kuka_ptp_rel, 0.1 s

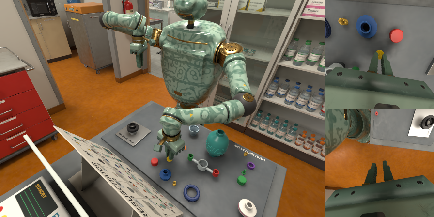R joints 125 43 -87 132 -100 113 -58, 333 -149 271, 0 0 -100, 94 34 0, 18. L joints 78 38 -74 81 109 -109 -114, 563 245 40, 0 0 -100, -17 -98 0, 11. Torso joints 287. Base. Camera 925 489 625, -62 -49 -61, -63 77 2

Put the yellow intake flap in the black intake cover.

L: PTP_REL {A1 0.18, A2 0.19, A3 -0.04, A4 0.39, A5 0.29, A6 -0.24, A7 0.32}
L: GRIP(8.3)
